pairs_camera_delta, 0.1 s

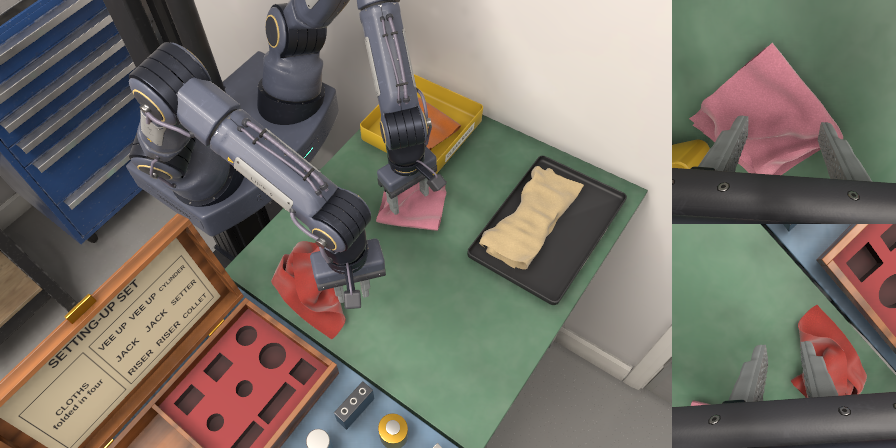R 29 117 1040, 10 55 83, -97 22 -3, 30. L 153 -53 1259, 15 53 84, -84 51 -18, 65. Camera 1091, -10 -55 -83

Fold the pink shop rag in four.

R: position x=+0 y=+0 z=+0 | L: position x=-1 y=+3 z=-4 rotation rx=-0.4 ry=-4.2 rz=-6.8 grip=-6
